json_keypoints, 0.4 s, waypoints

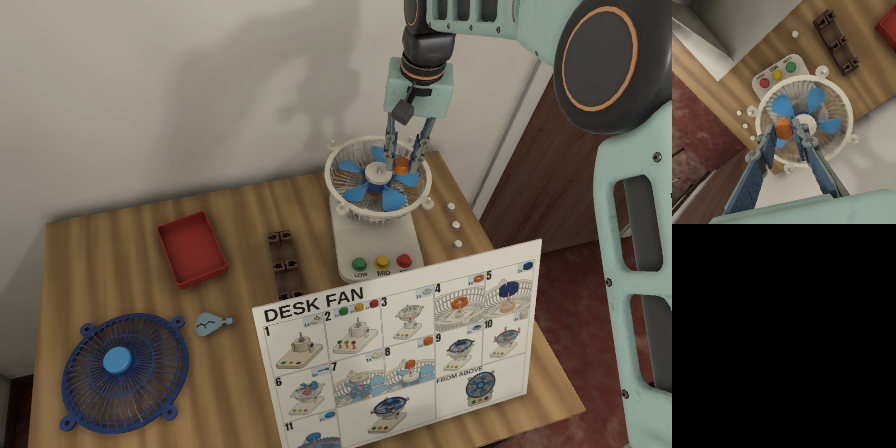R 649 -20 215, -2 0 -100, 34 94 -1, 28. Base. Camera 124 242 807, 56 -16 -81, -21 -98 4
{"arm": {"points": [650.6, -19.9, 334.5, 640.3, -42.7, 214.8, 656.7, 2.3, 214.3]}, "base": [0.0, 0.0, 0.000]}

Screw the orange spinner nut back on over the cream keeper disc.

{"arm": {"points": [684.4, 6.1, 314.5, 681.8, -3.7, 194.4, 685.6, 16.4, 194.5]}, "base": [0.0, 0.1, 0.000]}
